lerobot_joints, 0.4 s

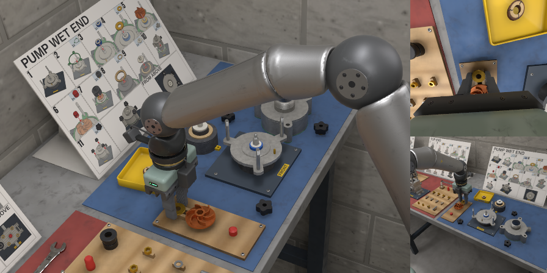R joints 22 30 23 93 -13 59 6, 579 -43 891, 0 0 -100, -1 -100 0, 30. Torso joints 405. Camera 71 607 1714, 43 -65 -62, -87 -49 -8
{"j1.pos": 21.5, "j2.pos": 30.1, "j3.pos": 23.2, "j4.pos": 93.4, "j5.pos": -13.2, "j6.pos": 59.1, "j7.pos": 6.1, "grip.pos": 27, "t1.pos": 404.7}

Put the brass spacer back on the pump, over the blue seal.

{"j1.pos": 21.8, "j2.pos": 29.0, "j3.pos": 23.4, "j4.pos": 92.4, "j5.pos": -12.6, "j6.pos": 61.1, "j7.pos": 5.6, "grip.pos": 0, "t1.pos": 404.8}
